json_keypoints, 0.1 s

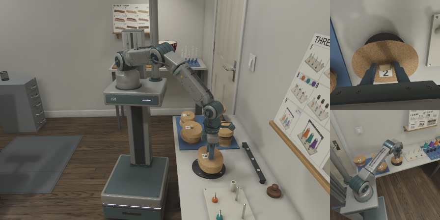R 498 491 76, 0 -1 -100, 99 13 0, 44. Base. Camera 1455 407 740, -90 -12 -42, -12 99 -2
{"arm": {"points": [498.5, 491.3, 196.1, 466.2, 486.4, 76.2, 529.8, 495.0, 75.9]}, "base": [0.0, 0.0, 0.000]}

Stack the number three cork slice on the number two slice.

{"arm": {"points": [495.4, 491.4, 213.8, 463.1, 486.6, 94.0, 526.7, 495.1, 93.7]}, "base": [-0.1, 0.0, 0.000]}
